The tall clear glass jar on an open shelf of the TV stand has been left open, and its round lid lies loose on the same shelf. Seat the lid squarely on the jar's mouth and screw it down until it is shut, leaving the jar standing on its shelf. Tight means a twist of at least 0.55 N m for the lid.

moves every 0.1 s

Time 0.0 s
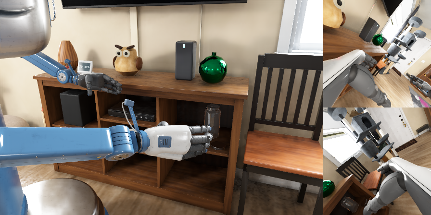C520 R519589437535527590593498464137t521485675i530648677m506649678r482650673l460647646e383541336 L424581544556530423418507443136t521515675i530352677m506351678r482350673l460353646e273514599

R499499500 L499499500
Li499500500m500502500
Li497500500m500527498r500515502l500503502
Li494500500m501562479r501559491l502531509
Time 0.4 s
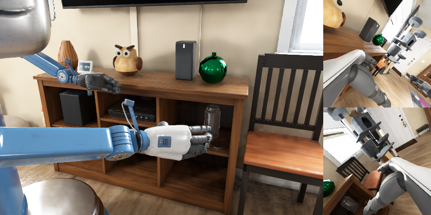C520 R519589437535527590593498464137t521485675i530648677m506649678r482650673l460647646e383541336 L424581544556530423418507443132t521515675i528352677m506372677r482363674l460356648e273514599

Li493500499m502575446r502583458l509576494
Lm502551441r503567425l510584453
Lm502520460r501527440l505548435
Lm501504486r501505474l502511452
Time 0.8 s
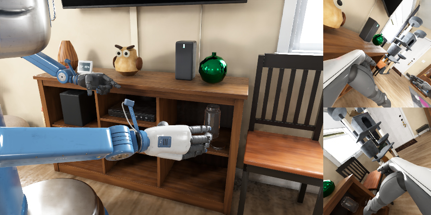C520 R519589437535527590593498464137t521485675i530648677m506649678r482650673l460647646e383541336 L424581544556531423418507443097t521516675i522357678m508438613r485443600l469446596e273514599

Lm501501491r501500497l500499485
Lr501500497l501500497
R499500499 L499500499r501500497l501500497
R499502499e501502499 L499503499r500500497l501500497e500504500
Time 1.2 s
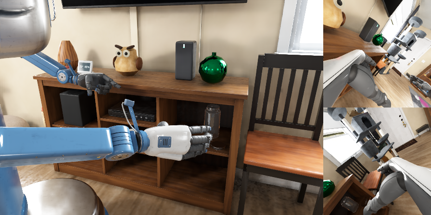C520 R519589437535527590593498464137t521485675i530648677m506649678r482650673l460647646e383541336 L424582544556530423418507443097t521516675i522357678m509438606r486444597l470445587e273514599

R500506499e501507499 L500506499r500500497l500500498e500508500
R500510500e500511500 L500509500l500499499e500511500
R499512500e500514500 L499512500r500499498e500513500
R499515500e499517500 L499516500e500517500
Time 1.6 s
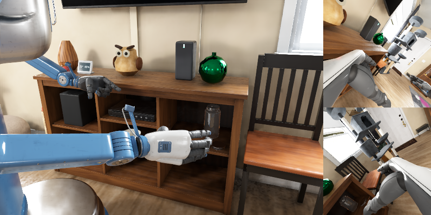C520 R519594437535527590593498464137t521485675i530648677m506649678r482650673l460647646e383545335 L424587544556530423418507443097t521516675i522357678m509438606r486443594l470444585e273518599

R499519499e500520500 L499520499e500520500
R499522499e503520498 L499522499e501522500
R499525500e506519496 L499525500e501523500
R500525500e506520497 L499525500e501523500
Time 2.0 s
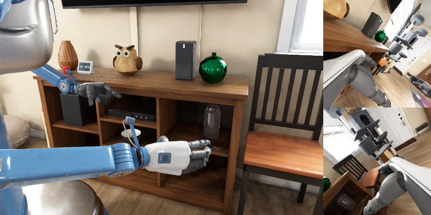C520 R518604437535527590593498464137t521485675i530648677m506649678r482650673l460647646e384553335 L424597544556530423418507443097t521516675i522357678m509438606r486443594l470444585e273527599

R500523500e503521499 L499523500e501523500
R499522499e501521499 L499522499e500522500
R499521499e499522500 L500521499e500522500
R499521499e499522501 L500520500e500522500
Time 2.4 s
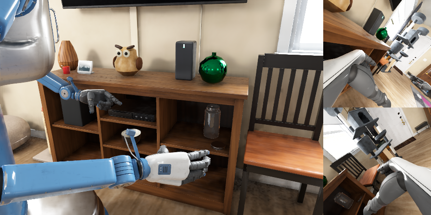C520 R519614437535527590593498464137t521484675i530648677m506649678r482650673l460647646e385561334 L424606544556530423418507443097t521516675i522357678m509438606r486443594l470444585e274537599

R500520500e500522501 L500520500e500521500
R499519500e499522501 L499519500e500520500
R499520500e499522500 L499520499e500521500
R499520499e498523501 L499520499e499521500
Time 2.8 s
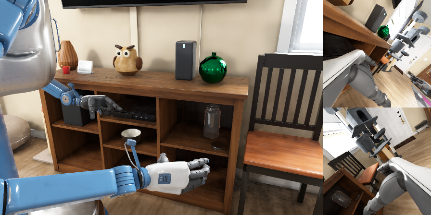C520 R518623437535527590593498464137t521484675i530648677m506649678r482650673l460647646e385571334 L424615544556530423418507443097t521516675i522357678m509438606r486443594l470444585e274545599

R500521499e500522500 L499521500e500522500
R500520500e500522500 L499520500e500521500
R499521500e501522500 L499522500e500522500
R499521500e499522501 L499521499e500522500
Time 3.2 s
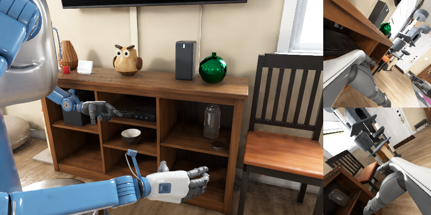C520 R519632437535527590593498464137t521484675i530648677m506649678r482650673l460647646e385580334 L424625544556530423418507443097t521516675i522357678m509438606r486443594l470444585e274555599

R499520499e499522501 L500520500e500522500
R500521499e500521500 L500521500e500522500
R500521499e501521500 L499521500e500522500
R499520500e500521500 L499520499e500521500
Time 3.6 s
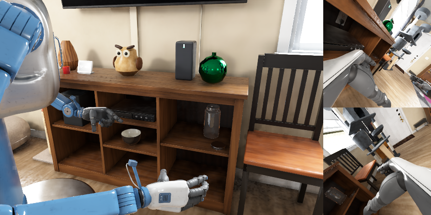C520 R519641437535527590593498464137t521484675i530648677m506649678r482650673l460647646e385589334 L424634544556530423418507443097t521516675i522357678m509438606r486443594l470444585e274564599

R499519500e499522501 L500519499e500521500
R499520500e498522501 L499520500e500521500
R500521500e500522500 L499521500e500522500
R500520500e499522501 L499521500e500522500
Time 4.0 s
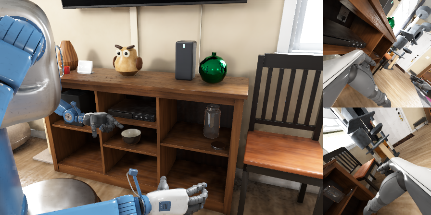C520 R519650437535527590593498464137t521484675i530648677m506649678r482650673l460647646e385598334 L424643544556530423418507443097t521516675i522357678m509438606r486443594l470444585e274573599

R500521499e500521500 L500521500e500522500
R499520499e499521500 L500520500e500521500
R499520500e500521500 L499520499e500521500
R499520500e500521500 L499521499e500521500
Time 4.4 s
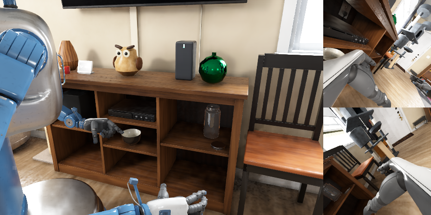C520 R519659437535527590593498464137t521484675i530648677m506649678r482650673l460647646e385607334 L424651544556530423418507443097t521516675i522357678m509438606r486443594l470444585e274582599

R500519500e499521501 L499520500e500521500
R500519499e499521501 L500519500e500521500
R500519500e499521500 L500518500e500520500
R499521500e500521500 L500520500e500521500
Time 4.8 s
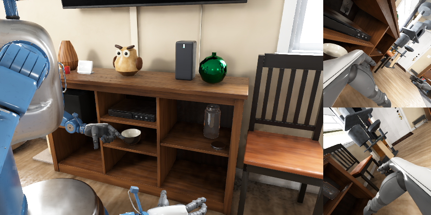C520 R519668437535527590593498464137t521484675i530648677m506649678r482650673l460647646e385616334 L424660544556530423418507443097t521516675i522357678m509438606r486443594l470444585e274590599

R499521500e501521500 L499521500e500521500
R499520499e500521500 L499521499e500521500
R500520499e500521500 L499520499e500521500
R500519500e499522501 L500519500e500521500
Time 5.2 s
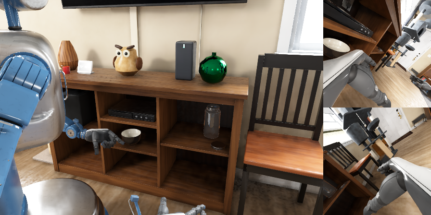C520 R519677437535527590593498464137t521484675i530648677m506649678r482650673l460647646e385624334 L424669544556530423418507443097t521516675i522357678m509438606r486443594l470444585e274599599

R500520500e500522501 L500520500e500521500
R499519500e499522501 L500519500e500521500
R499517499e496523502 L499517500e499520500
R500513500e493524505 L499514500e498518500
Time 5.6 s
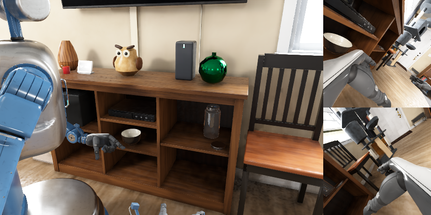C520 R519684437535527590593498464137t521484675i530648677m506649678r482650673l460647646e384634335 L424677544556530423418507443097t521516675i522357678m509438606r486443594l470444585e273608599

R500510500e495517504 L499510500e499513500
R499506500e499509501 L500506500e500508500
R499503499e501503499 L500503499
hold
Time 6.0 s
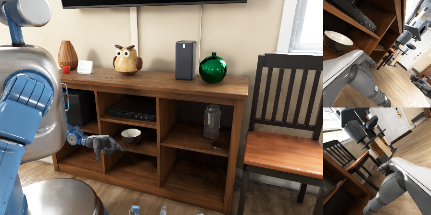C520 R518687437535527590593498464137t521484675i530648677m506649678r482650673l460647646e383639335 L424679544556530423418507443097t521516675i522357678m509438606r486443594l470444585e273612599

hold
R500499500
hold
Li500499500
R501498504501500499500t500503501i500497501m500496500r500496500l500497501 L500499500t500497501i500502500
R504496510502501499500t500504501i500495501m500495500r500495500l500497502 L501499500t500493501i500506500
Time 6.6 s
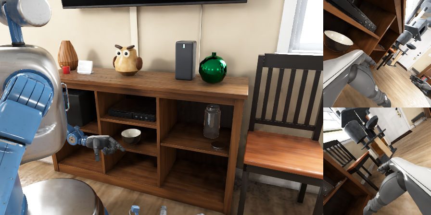C520 R519687437535526590593498464137t521485675i530648677m506648678r482648673l460646646e383639335 L424679544556530423418507443096t521515675i522357678m509438606r486443594l470444585e273612599

R509493521503503498500t500505501m500495500r500495500 L504498500501499501500t500490501
R514490532505504498500t500504501i500497500m500496500r500497500 L506498500502498502500t500494501i500505500
R518488540507505497500t500505501m500499500l500498501 L508496499502497502500t500495500
R519487544508505496500t500501500m500499500l500501500 L510495499502496503500i500503500m500500499l500500499
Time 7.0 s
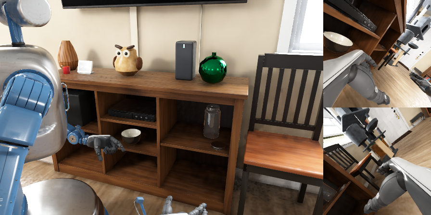C520 R525683450540519590592497460130t521491677i530642678m506643678r482643673l460643648e379653356 L426679544557533425419506441082t522505677i522365678m509438606r486443594l470444585e272614595

R520487546508505496500l500499501 L512494499503496504500t500491501i500508501m500500497r500500497l500500497
R520486546508506496500 L514493499504495505500t499500500i499500500m499500500r499500500l500501500
R520487546508506497500 L516493498504494505500t499500500m500500501r500500501l500500501
R520487546508506497500 L516493498504494505500t500502499i500496499
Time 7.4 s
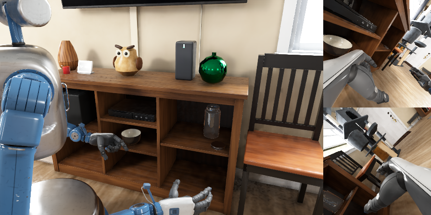C520 R534676469547506588588498453130t521491677i530642678m506642678r482643673l460642649e382664380 L432677544559540430423503436077t521501677i521367678m509438605r486443593l469445584e269623583

R520486547508505497500 L517493498504494505500
R520486547508505497500 L517493499504494505500
R520487546507505497500 L517493499504494505500
R520487546507505497500e527506540 L517492499504495505500
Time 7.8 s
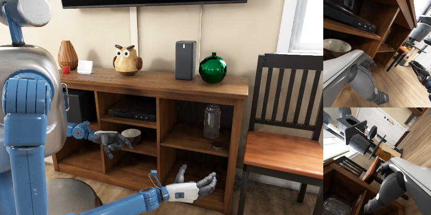C520 R543670489553493584585499447130t521491677i530642678m506642678r482643673l460642648e392668399 L440675544561548437428501431078t521502676i521366678m509438606r486443594l469444585e270634566

R520486547506504498500e532503533 L517492498504495505500
R519486548503501499500e534501527 L518492498505494505500
R518485547501498500500e536499521 L517493498505494505500
R516485547499497501500e540497515 L517492498504494505500
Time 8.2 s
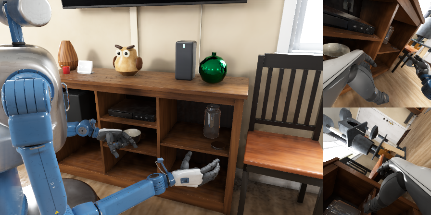C520 R551664509555486583583500445130t521491677i530642678m506642678r482643673l460642648e407669409 L447672544562556445434500425078t521502676i522366678m509438606r486443594l469444585e278646550

R516485547498496501500e544495510 L517492498504495505500
R516485548497495501500e549492507 L518492498504495505500
R517485548497495502500e555488505 L518493498504495505500
R516485548497495502500e558484505 L518493497504494505500
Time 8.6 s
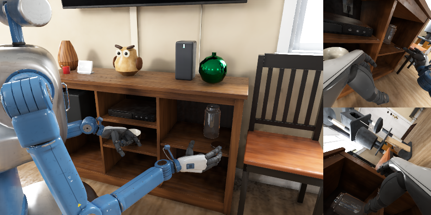C520 R558658530550489586586500449130t521491677i530642678m506642678r482643673l460642648e428666413 L455670544561563453439499420078t521502676i522366678m509438606r486443594l469444585e289655538

R516486548497495502500e560480507 L518493497504495505500e533517482
R516486547497495501500e552479515 L517492498504495505500e532515498
R517485547497495501500e538482526 L516493498504495505500e529512506
R516485548496494502500 L514494498503496504500e527510505
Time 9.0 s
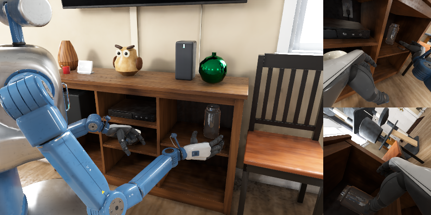C520 R565652550545491589589500455130t521491677i530642678m506642678r482643673l460642648e449658421 L462668543560570461446500416078t521502676i522366678m509438606r486443594l469444585e301661534

R516484547497495502500 L512495499502497503500e523508506
R515485544497496501500 L509495499502498503500e520506508
R511489536497496501500 L506496499502498502500e515504507
R508491525 L504497499501499501500e510503503
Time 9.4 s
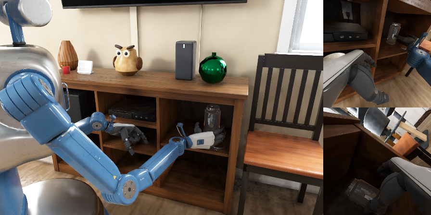C520 R571647569539495592592500461130t521491677i530642678m506642678r482643673l460642648e458651435 L466666543558574466450500414078t521502676i522366678m509438606r486443594l469444585e309663536

R504495513499499501500 L502499499500500501500
hold
R500500499
hold
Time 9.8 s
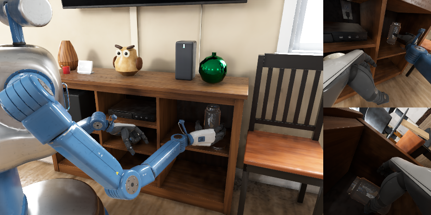C520 R572646573538496592593500462130t521491677i530642678m506642678r482643673l460642648e459649438 L467666543558574466450500414078t521502676i522366678m509438606r486443594l469444585e311664536

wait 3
R499498499 L500498499
hold
hold
R500498500l500503499
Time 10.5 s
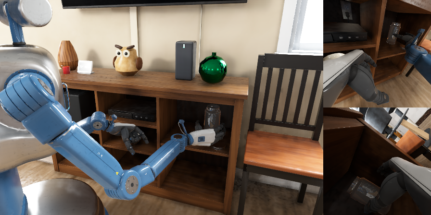C520 R572646572538496592592500462130t521491677i530642678m506642678r482643673l460642648e459649438 L467666543558574466450500414078t521502676i522366678m509438606r486443594l469444585e311664536

R501497505499500500500t500501500i500499500r500497500l501500500
R503496513t500505501i500497501m500498500l500497501
R506495524498499501500t500501500i500499500r500499500l500499501
R509494532498499502500t500502500i500499500m500499500l500499500
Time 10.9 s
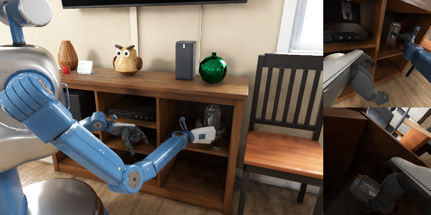C520 R574645580537498593593500463126t521494677i530640678m506641678r482641673l461639650e461647443 L467666543558574466450500414078t521502676i522366678m509438606r486443594l469444585e311664536

R511494533498499501500t500505501i500498500m500499500
R510497532498498501500t500499500i500501500l499502499e518474529
R510498530499498500500i500501499r500499500e525468525
R511498529499498500500e528463525
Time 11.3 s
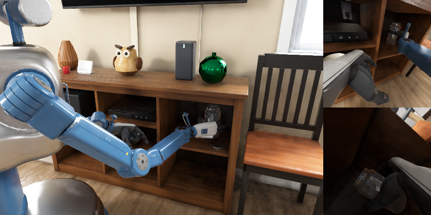C520 R578644593534498594594500466125t521494677i530640678m506640678r482641673l461637651e468636455 L467666543558574466450500414078t521502676i522366678m509438606r486443594l469444585e311664536

R512499529499498501500e526461529
R512499528499498501500e521459533
R509499523i500500501e512465532
R507498515498499500500e505473526
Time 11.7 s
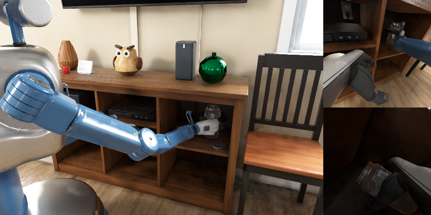C520 R583645604532498595595500468126t521493677i530641678m506640678r482640673l461638651e477621467 L467666543558574466450500414078t521502676i522366678m509438606r486443594l469444585e311664536

R503498508
Ri500499500l500504498
hold
Rl499505498
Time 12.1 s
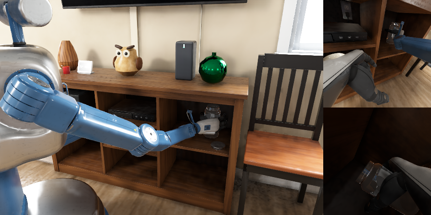C520 R583645605531500595595500469125t521493677i530639678m506640678r482640673l461639650e477617470 L467666543558574466450500414078t521502676i522366678m509438606r486443594l469444585e311664536

R499498499l499503499
Rl499500500
R499497499
R499497498
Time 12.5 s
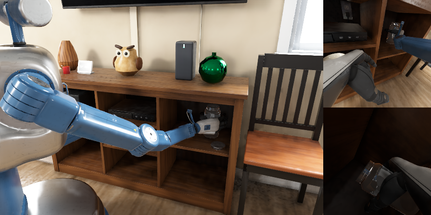C520 R583645605531500595595500469126t521493677i530639678m506640678r482640673l461639650e477617470 L467666543558574466450500414078t521502676i522366678m509438606r486443594l469444585e311664536

hold
Rl500502499
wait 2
Rt500502500i500497500m500496500r500497500l500496502
Rt500503500i500496500m500495500r500495500
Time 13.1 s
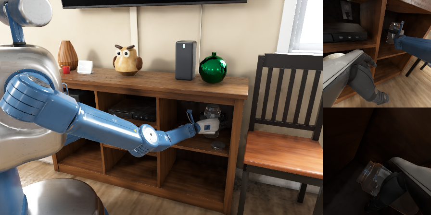C520 R583645605532500595595500468124t521494677i530638678m506639678r482639673l461638650e477618470 L467666543558574466450500414078t521502676i522366678m509438606r486443594l469444585e311664536

Rt500503500i500496500m500495500r500495500l499500500
Rt500503500i500496500m500495500r500495500l500502499
Rt500503500i500496500m500495500r500495500
Rt500503500i500496500m500495500r500495500
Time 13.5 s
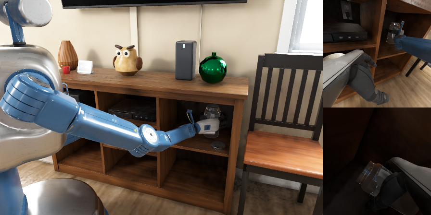C520 R583645605531500595595500469113t522498677i530632678m506632678r482632673l461637651e477618470 L467666543558574466450500414078t521502676i522366678m509438606r486443594l469444585e311664536

Rt500503500i500496500m500495500r500495500
Ri500496500m500495500r500495500
Rt500502500i500496500m500495500r500495500
Rt500502500i500496500m500495500r500495500
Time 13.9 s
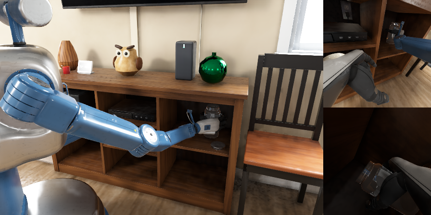C520 R583645605531500595595500469104t522501677i530627678m506625678r483626673l461637651e477618470 L467666543558574466450500414078t521502676i522366678m509438606r486443594l469444585e311664536

Rt500502499i500496500m500495500r500495500
Rt500502499i500496500m500495500r500495500
Rt500503500i500496500m500495500r500495500
Rt500506500i500496500m500495500r500495500
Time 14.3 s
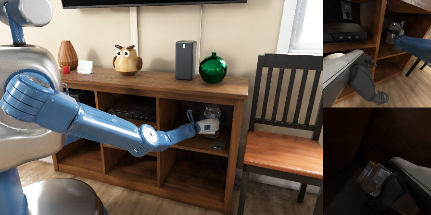C520 R583645605531500595595500469095t522504676i529622678m506619678r483619673l461637651e477618470 L467666543558574466450500414078t521502676i522366678m509438606r486443594l469444585e311664536

Rt500506500i500496500m500495500r500495500
Rt500505500i500496500m500495500r500495500
Rt500505500i500496500m500495500r500495500
Rt500505500i500495500m500495500r500495500
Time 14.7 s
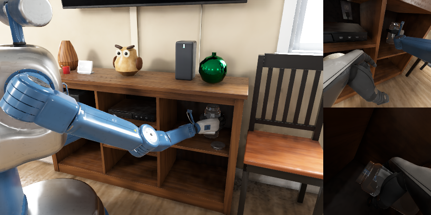C520 R583645605531500595595500469082t522511677i529617678m506612678r483613673l461637651e477618470 L467666543558574466450500414078t521502676i522366678m509438606r486443594l469444585e311664536

Rt499500500i500495500m500495500r500495500
Ri500495500m500495500r500495500
Ri500495500m500495500r500495500
Ri500495500m500495500r500495500
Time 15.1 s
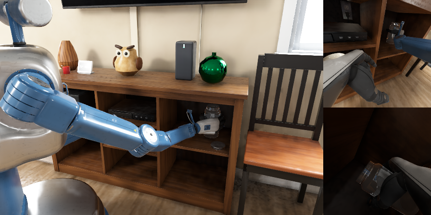C520 R583645605531500595595500469076t521511677i529611678m506606678r483606673l461637651e477618470 L467666543558574466450500414078t521502676i522366678m509438606r486443594l469444585e311664536

Ri501500500m500495500r499500500
Rm500495500
Rt500502500i500499500m499500500r500499500l500499501
Rt501512500i499492499m500498499
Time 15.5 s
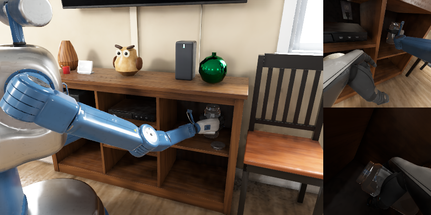C520 R583645605531500595595500469075t521511677i530611678m506602678r482606673l461637651e477618470 L467666543558574466450500414078t521502676i522366678m509438606r486443594l469444585e311664536

Rt501522499i499487498m500495498r500497499
Rt502529497i500484497m500492497r500496499l500496502
Rt501526498r500495499l500489504
Rt501523498i500485498m500492498
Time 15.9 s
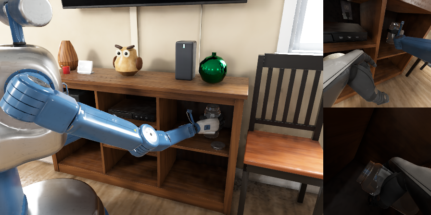C520 R583644605531500595595499469066t522518676i530607677m506602677r482605673l461632653e477618470 L467666543558574466450500414078t521502676i522366678m509438606r486443594l469444585e311664536

Rl500493502
Rt500523498r500495499l501496501
hold
hold
R499495498
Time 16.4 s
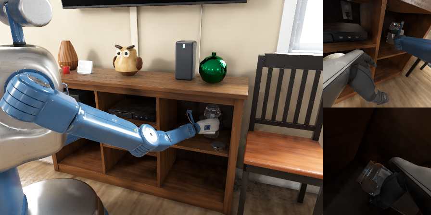C520 R583644605531500595595499469065t522517676i530607677m506601678r482604672l461628654e477618470 L467666543558574466450500414078t521502676i522366678m509438606r486443594l469444585e311664536

R498493498e503499496
R498488497t499523498r501495499l500498501e505499491
R496484495e507502486
R493483487
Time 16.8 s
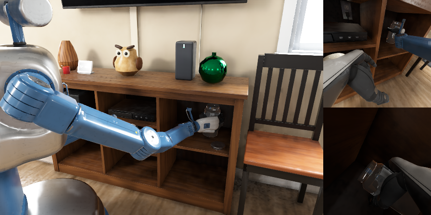C520 R582641604532500595595500468063t521518676i530607677m505598677r483603672l461629654e479619466 L467666543558574466449500414078t521502676i522366678m509438606r486443594l469444585e311664536

R488484478
R484486466i500487499m501497499l501498501
R480487458e505523443
R478489452t501523498r500497500l501499500e505520438 L503498498501499501500e508502502
